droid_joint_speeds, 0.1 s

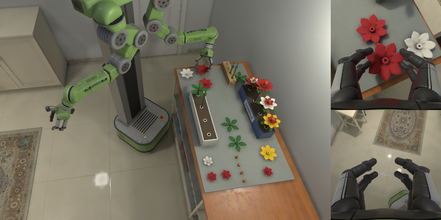R joints 96 -57 96 61 5 -77 138, -27 -631 215, -31 -54 -78, -87 50 0, 40, tips 18 -28 146, 18 28 147, -18 28 147, -18 -28 147. L joints 50 -20 52 57 81 -136 24, 362 346 64, 18 -53 -83, -95 -33 0, 58, tips 18 38 146, 18 -36 146, -18 -44 147, -18 42 147. Torso joints 845. Base. Camera 791 -777 1314, -30 44 -85, 81 58 2

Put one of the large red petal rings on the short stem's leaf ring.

[-0.01, -0.01, 0.00, 0.01, 0.00, 0.00, 0.01, 0.68, 0.000, 0.000, 0.000, 0.000, 0.000, 0.000, 0.000, 0.000, 0.000, 0.000, 0.000, 0.000, -0.22, -0.37, 0.54, 0.20, 0.14, 0.09, 0.75, 0.54, 0.000, 0.000, 0.000, 0.000, 0.000, 0.000, 0.000, 0.000, 0.000, 0.000, 0.000, 0.000, 0.000, 0.000, 0.000, 0.00]
